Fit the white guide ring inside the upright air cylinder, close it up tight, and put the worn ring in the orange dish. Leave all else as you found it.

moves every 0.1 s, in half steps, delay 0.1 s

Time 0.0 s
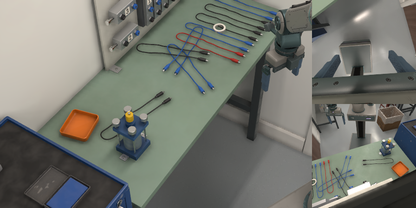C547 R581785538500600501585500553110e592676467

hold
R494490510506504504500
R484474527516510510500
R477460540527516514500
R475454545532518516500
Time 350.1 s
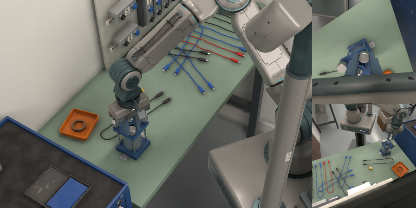C547 R467797503499600500406499467023e539704539

R501500502501628497500
R503500501501628497500e497464453
R503500501501628497500
R503500501501628497500
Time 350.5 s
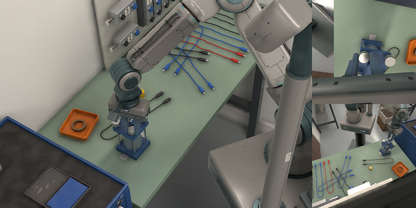C547 R467797503499600500416499554023e539696529

R503500501501628497500
R503500501501628497500e494476454
R503500501501628497500
R502500499499628498500
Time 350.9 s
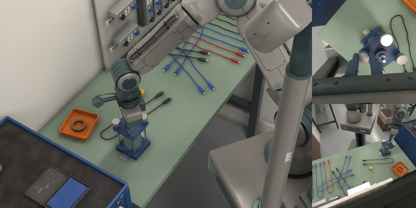C547 R467797503499600500489500599023e539690519

R502502499499628498500
R502502499499628498500
R502502499499628498500
R502502499499628498500e495492467
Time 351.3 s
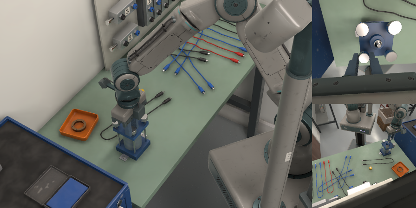C547 R467797503499600500571500570023e538687510

R502502499499628498500
R502502499499628498500
R502502499499628498500
R502502499501628497500
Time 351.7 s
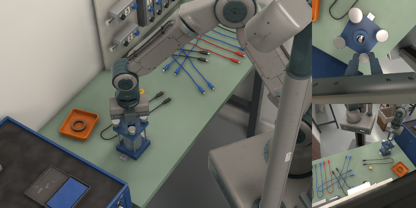C547 R467797503499600500599501488023e537685503

R502502499501602497500
R502502499501554497500
hold
hold
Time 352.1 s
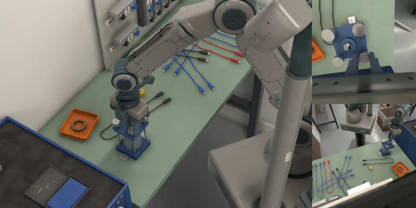C547 R467797503499600500577500436023e536685499

hold
R502502499500452500511
R502502499500406500500e502504532
R502502499500382500500
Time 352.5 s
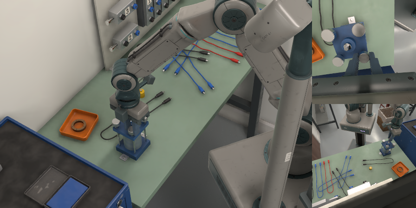C547 R467798503499600500588501452034e537685501

R498498501500382500500
R500498500500382500500
R500498500500382500500
R500500500499380498500
